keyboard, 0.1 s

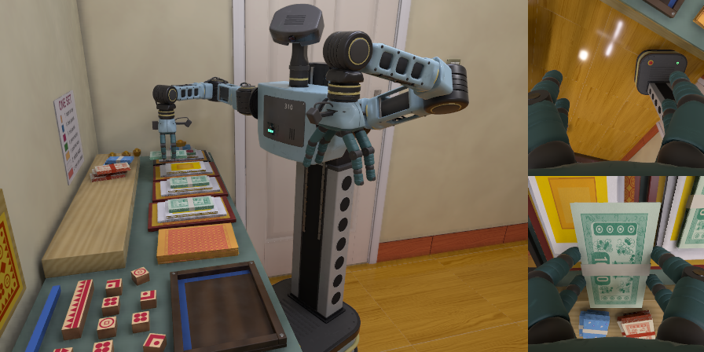R -362 411 1383, -2 100 -1, 25 0 -97, 72, tips 19 -44 131, 19 44 131, -19 44 131, -19 -44 131. L 149 237 706, 0 100 0, -64 0 77, 112, tips 19 66 131, 19 -66 131, -19 -66 131, -19 66 131. Base. Camera 472, 0 34 94, 100 -1 0

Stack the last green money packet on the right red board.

R> d10 f12 w14 x15
